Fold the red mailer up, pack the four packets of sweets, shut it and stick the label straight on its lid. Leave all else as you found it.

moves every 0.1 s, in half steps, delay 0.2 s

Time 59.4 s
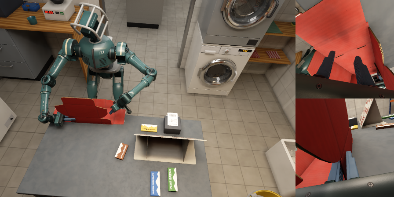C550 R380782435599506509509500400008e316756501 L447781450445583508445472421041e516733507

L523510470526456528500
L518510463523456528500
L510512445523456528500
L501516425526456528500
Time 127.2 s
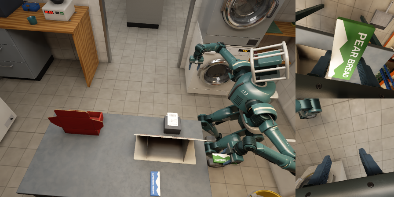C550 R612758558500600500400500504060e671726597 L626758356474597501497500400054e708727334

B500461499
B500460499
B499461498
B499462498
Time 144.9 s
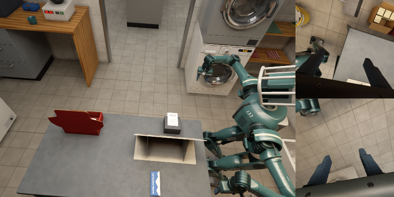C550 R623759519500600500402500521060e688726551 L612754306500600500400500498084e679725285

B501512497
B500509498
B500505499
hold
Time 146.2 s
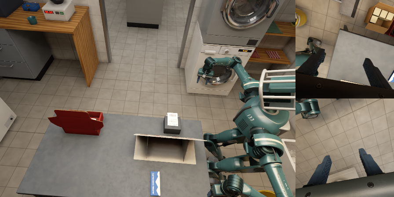C550 R622758514500600500402500522060e688725544 L600755304501600500400501499084e665723277

L386514553
L388514551
L388514551
L388514551
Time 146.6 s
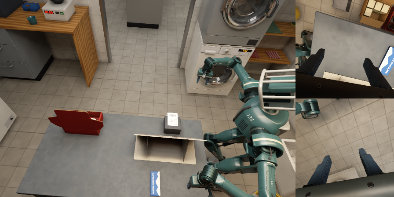C550 R622759514500600500402500522060e688725544 L576758314501600500400501500084e640724283

L386516553
L386514553
L388514551
L397512546
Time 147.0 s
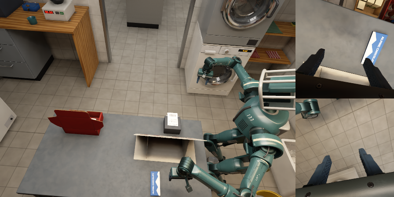C550 R622759514500600500402500522060e688725544 L552762325501600500400501500084e618726297

L407510541500502503500
L429508531
L463504516
hold
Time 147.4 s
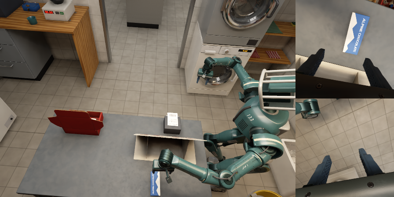C550 R622759514500600500402500522060e688725544 L530765335501600501400501500084e601724318

hold
L498498499499500502500
L499514492
L498546475
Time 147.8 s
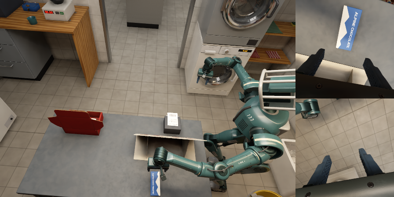C550 R622758513500600500402500522060e688725544 L526765337500600501400500500084e598723324

L498574459
L500586457
L500584466
L500584476
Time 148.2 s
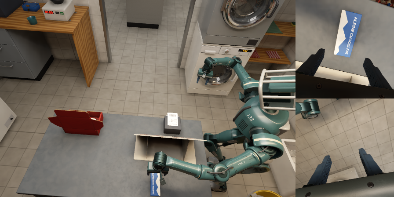C550 R622759514500600500402500522060e688725544 L525774332500600500400500500084e599727322

L499574489
L500558497
L500536500
L500516500
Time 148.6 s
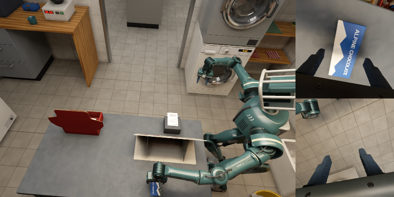C550 R622759514500600500402500522060e688725544 L525791326500600500400500500084e600734322

hold
L500500500
L500500500500500500460
hold
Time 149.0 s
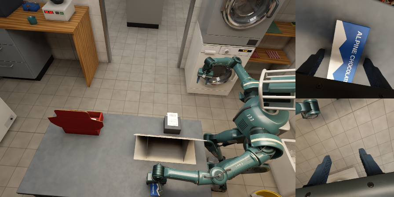C550 R622759514500600500402500522060e688725544 L526796327500600500400500501084e600736322

hold
hold
hold
hold
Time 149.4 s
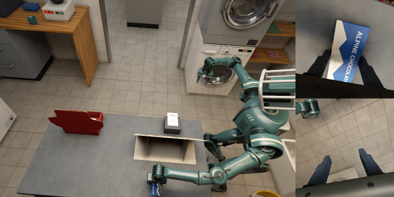C550 R622759514500600500402500522060e688725544 L526796327500600500400500501058e600736322

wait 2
L508456499
L520416498
L547406498500504500500
L574428500500508500500
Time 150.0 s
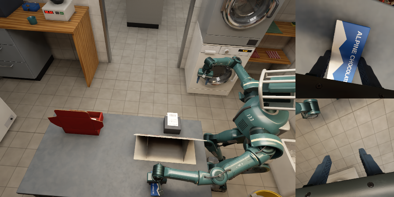C550 R622759514500600500402500522060e688725544 L526793327500600500400500501057e601735321

L593444498501510498500
L602456498501510498500
L603460499501510498500
L603460499501510498500
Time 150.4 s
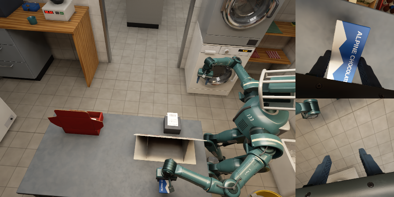C550 R622759513500600500402500522060e688725544 L540777327499600500400499505057e611731304

L603462499500510497500
L603462499500510497500
L603460499501510498500
L603460499501510498500
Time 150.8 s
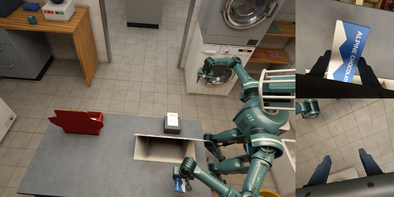C550 R622759514500600500402500522060e688725544 L562768327499600499401499513057e626728291

L603460499501510498500
L595464500501508498500
L561478500500506497500
hold
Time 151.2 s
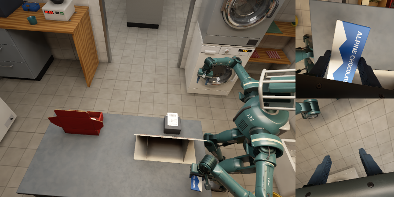C550 R622759514500600500402500522060e688725544 L584760327499600500402499520057e641724282

L502498501
hold
hold
B500499501
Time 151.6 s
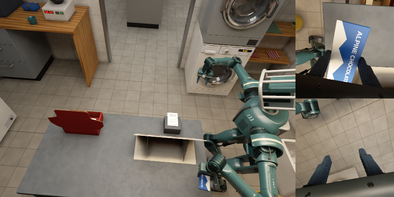C550 R622759514500600500402500522060e688725544 L591757327500600500403500522057e646723281

B500498502
B500496504
B501494506
B501493507
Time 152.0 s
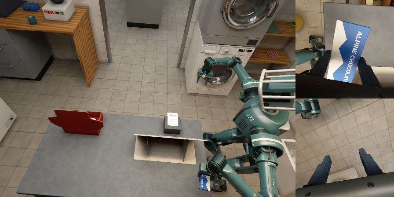C550 R622759514500600500402500522060e688725544 L592757327500600500403500522057e646723281

B501492509
L500500500 B501490511
B501488512
B501487513
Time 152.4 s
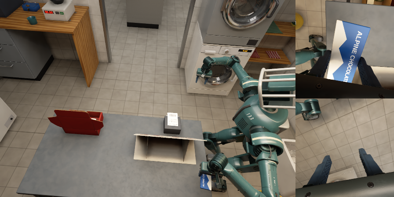C550 R620759515500600500402500520060e685725547 L594757328500600500402500520057e649723283

B501485515
B502484517
B502482519
B502481520
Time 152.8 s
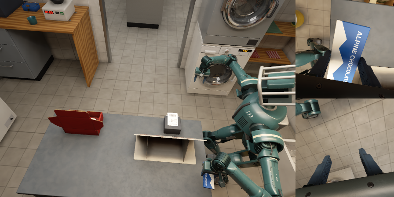C550 R616758517500600500401500516060e680725552 L598757329500600500401500516057e655723287

B502480522
B503478523
B503477525
B503475526
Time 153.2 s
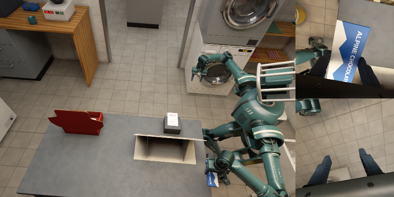C550 R611759521500600500401500510060e673725559 L603757332500600500401500510057e663723292

B503474527
B503473528
B503472529
B503471531
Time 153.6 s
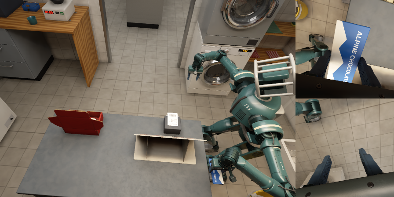C550 R603758524500600500400500502060e662725567 L610757335500600500400500503057e673723301

B504470532
B504469533
B504467534
B504466535
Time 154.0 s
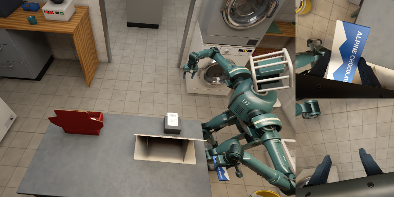C550 R594758528500600500400500493060e649725576 L618757340500600500400500494057e684723312

B504465537
B504465538
B505464538
B505463538
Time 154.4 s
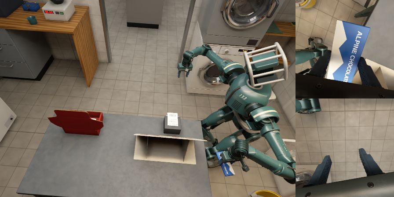C550 R583759531500600500401500483060e633725584 L627757347500600500401500483057e695723326

B505462539
B505462541
B505461541
B505461542
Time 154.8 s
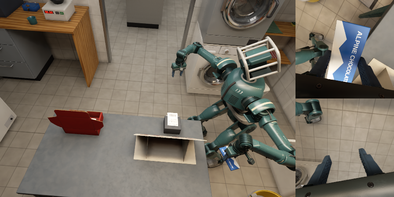C550 R571759534500600500404500472060e614725592 L635757356500600500404500472057e706723342

B505460542
B505460543
B505459543
B505459543
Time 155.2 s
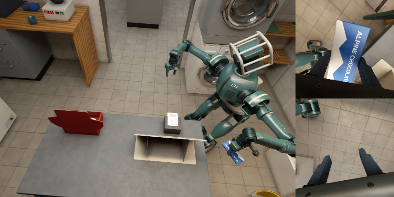C550 R558759534500600500408500460060e593725597 L644757366500600500408500460057e715723361

B506458544
B506458544
B505458544
B505458544
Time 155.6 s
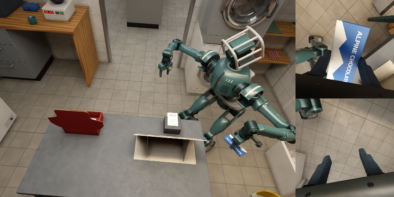C550 R544758533500600500414500448060e570725600 L651757377500600500414500449057e722723382

B506458544
B506458544
B505459544
B505459544
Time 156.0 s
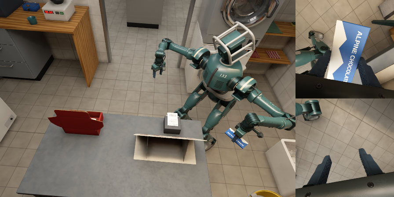C550 R530758530500600500422500438060e547725600 L656757390500600500422500438057e726723403

B505459544
B506459543
B505459543
B505459543
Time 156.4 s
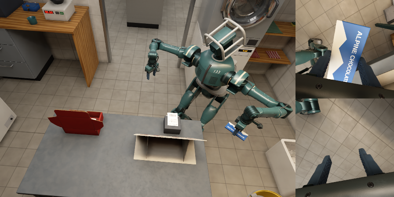C550 R516758525500600500431500428060e525725597 L660757403500600500430500428057e728723426

B505460542
B505461541
B505461541
B505461541
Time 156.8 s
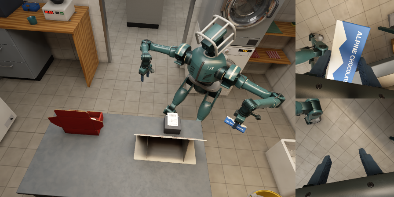C550 R504758519500600500440500420060e503725592 L662757416500600500440500420057e727723447

B505462540
B505464538
B505464538
B504465537
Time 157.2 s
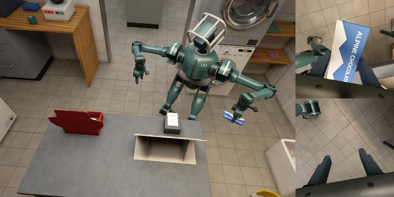C550 R493759512500600500451500413060e483725584 L663757428500600500450500413057e723723467

B504466536
B504467535
B504467534
B504468533
